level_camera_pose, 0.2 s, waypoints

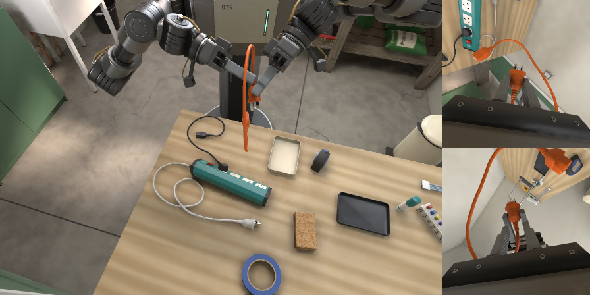R 66 452 473, 85 24 -47, 15 74 65, 30. L 82 470 451, -60 59 -55, -14 -75 -65, 26. Base. Camera 1667, -1 85 53, 100 1 0
R516613368585524453515574565030 L520617363440559445486425435026 B500500500

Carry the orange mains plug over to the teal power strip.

R516613369 L520617363440559445486425435000
